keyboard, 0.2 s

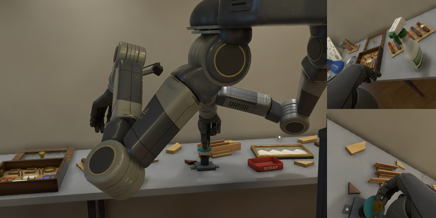R 137 395 1324, 0 100 0, 19 0 98, 18, tips 15 28 124, 24 62 126, 6 61 125, -10 40 65, -21 39 59. L -138 262 1019, 0 100 0, 60 0 -80, 96, tips 15 12 123, 21 -106 124, 4 -106 125, -13 -107 122, -28 -104 102. Base. Camera 487, -1 20 98, 100 3 0

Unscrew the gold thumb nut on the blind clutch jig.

R> r1 w1 q12 x17 thumb 2 14 -6 index -2 -8 -3 middle 0 -7 -3 ring 0 0 -1 little 0 0 -1
